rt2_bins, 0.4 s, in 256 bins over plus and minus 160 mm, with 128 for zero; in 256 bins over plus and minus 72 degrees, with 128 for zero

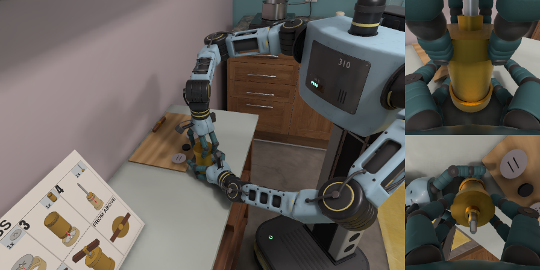R 440 -176 98, -1 0 -100, 19 -98 0, 50, tips 20 -32 130, 19 34 131, -19 33 131, -19 -32 131. L 439 -184 32, 17 -97 -17, -99 -17 0, 95, tips 19 55 131, 19 -56 131, -19 -40 134, -19 36 133. Base. Camera 672 512 694, -26 -76 -60, -93 36 -6

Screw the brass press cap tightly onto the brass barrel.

0 127 128 130 128 128 128 146 129 100 138 127 170 149 127 169 150 127 88 149 128 128 128 128 128 128 37 128 128 128 128 128 128 128 128 128 128 128 128 128 128 128
